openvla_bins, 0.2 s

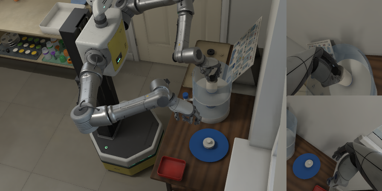R 202 109 1554, 13 63 76, 94 16 -30, 67, tips 12 9 134, 26 92 136, 7 93 136, -11 43 71. L 365 -97 1781, 13 64 76, -89 42 -20, 24, tips 15 -29 134, 26 -68 135, 7 -69 135, -11 -47 60. Base. Camera 2382, -13 -63 -76

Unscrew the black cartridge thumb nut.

128 128 128 128 128 128 166 128 128 128 128 128 128 128 128 128 128 128 128 127 128 127 115 75 63 22 128 127 128 128 128 128 128 128 128 128 128 128 128 128 128
